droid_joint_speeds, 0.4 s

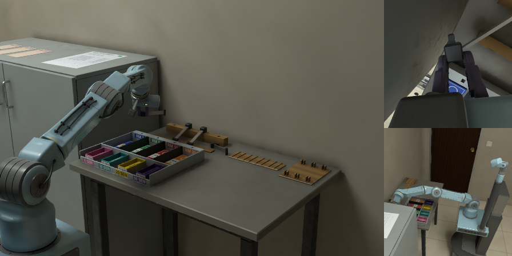R joints -12 68 30 31 -36 69 -33, 796 294 111, 32 33 -89, 62 -78 -7, 20. Torso joints 445. Base. Camera -616 -1133 724, 73 60 -32, 63 -78 -1

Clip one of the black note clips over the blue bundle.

[0.05, -0.04, 0.03, -0.13, 0.18, 0.24, 0.41, 1.00, 0.000, 0.000, 0.000, 0.000]
